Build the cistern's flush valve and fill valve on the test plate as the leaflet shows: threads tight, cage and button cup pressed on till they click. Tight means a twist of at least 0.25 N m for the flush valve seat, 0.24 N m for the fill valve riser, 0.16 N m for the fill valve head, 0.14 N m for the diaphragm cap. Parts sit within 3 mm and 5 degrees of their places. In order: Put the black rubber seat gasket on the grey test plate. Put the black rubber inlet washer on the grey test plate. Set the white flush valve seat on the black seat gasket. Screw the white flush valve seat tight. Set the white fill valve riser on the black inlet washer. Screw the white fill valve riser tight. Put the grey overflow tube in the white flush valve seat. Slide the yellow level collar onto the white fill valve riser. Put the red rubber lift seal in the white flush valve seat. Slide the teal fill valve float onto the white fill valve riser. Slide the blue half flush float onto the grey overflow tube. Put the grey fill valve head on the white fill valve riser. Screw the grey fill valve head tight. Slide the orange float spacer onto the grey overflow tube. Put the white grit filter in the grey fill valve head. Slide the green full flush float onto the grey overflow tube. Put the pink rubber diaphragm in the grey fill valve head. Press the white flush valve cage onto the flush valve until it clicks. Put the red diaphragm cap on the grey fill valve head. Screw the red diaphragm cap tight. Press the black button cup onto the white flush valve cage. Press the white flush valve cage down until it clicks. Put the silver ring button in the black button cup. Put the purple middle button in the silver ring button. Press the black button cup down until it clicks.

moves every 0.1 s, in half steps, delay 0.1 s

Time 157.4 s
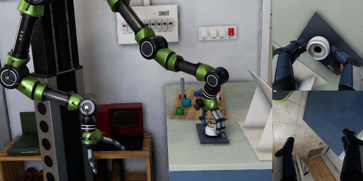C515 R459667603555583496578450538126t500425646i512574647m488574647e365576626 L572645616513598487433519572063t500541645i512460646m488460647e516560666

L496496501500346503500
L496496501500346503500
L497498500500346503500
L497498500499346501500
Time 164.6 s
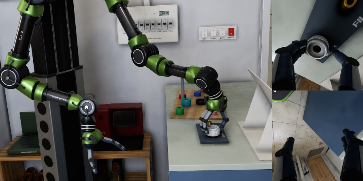C515 R459667603555583496578450538126t500425646i512574647m488574647e365576626 L573645616484599494593517534057t500538645i512464647m488465647e505570673

Lt500508500i500493500m500492500
Lt500506500
hold
hold
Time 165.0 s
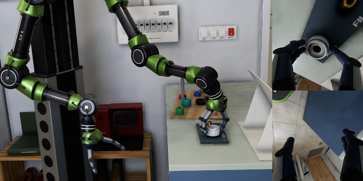C515 R459667603555583496578450538126t500425646i512574647m488574647e365576626 L573645616484599494593517534069t500544645i512458647m488458647e505570673

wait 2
L499496501
L497482503
L499466504501500499500
L501446513501500496500
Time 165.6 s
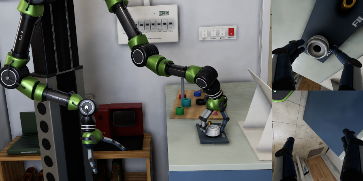C515 R459667603555583496578450538126t500425646i512574647m488574647e365576626 L573643617484599494593517534070t500545645i512457647m488457647e504570674

L504434527
L513426555501498496500
L520426585503498494500
L527430606503498494500
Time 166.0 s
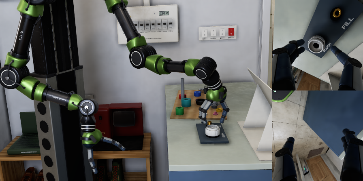C515 R459667603555583496578450538126t500425646i512574647m488574647e365576626 L575633623487599494593514534070t500545645i512457647m488457647e502573679

L530438620503496494500
L530444626504496493500
L532448630504496493500
L533452631504496493500
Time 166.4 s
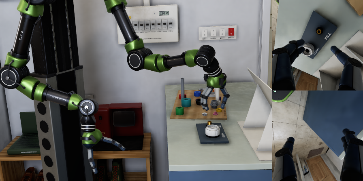C515 R459667603555583496578450538126t500425646i512574647m488574647e365576626 L580623645491600496593510536070t500545645i512457647m488457647e499577688

L533456631504494493500
L533458634504494493500
L533460634504494493500
L533464634504496493500
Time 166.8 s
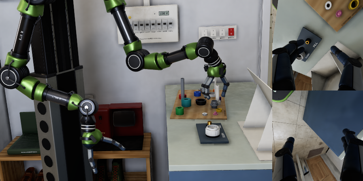C515 R459667603555583496578450538126t500425646i512574647m488574647e365576626 L586616665495600497592506539070t500545645i512457647m488457647e497579695

L533466634504496493500
L533468634504494493500
L532470636504494493500
L533474637503494494500
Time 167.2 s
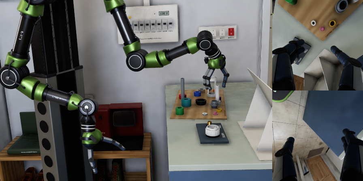C515 R460667603555583496578450538126t500425646i512574647m488574647e365576626 L591612684498600499591502542070t500545645i512457647m488457647e497580701

L533476637503496494500
L533480637501496496500
L534486638503496497500
L533494637501496499500
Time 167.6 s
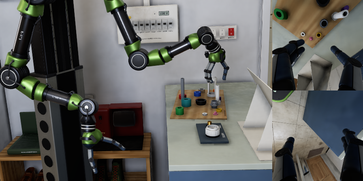C515 R460667603555583496578450538126t500425646i512574647m488574647e365576626 L597609708500600499590500544070t500545645i512457647m488457647e499580706

L533504634501496499500
L529522616
L522536592
L512546559
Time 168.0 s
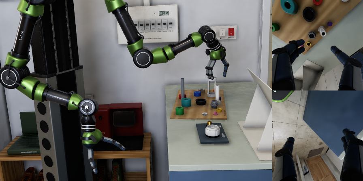C515 R460667603555583496578450538126t500425646i512574647m488574647e365576626 L602612724500600499589500545070t500545645i512457647m488457647e503578711

L504546533
L500534514
hold
hold
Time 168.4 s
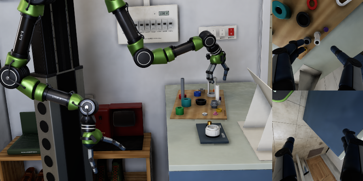C515 R460667603555583496578450538126t500425646i512574647m488574647e365576626 L603618728500600500589500545070t500545645i512457647m488457647e503578712

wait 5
L496496499
hold
hold
hold
L497502500t500495501i500504500m500504500
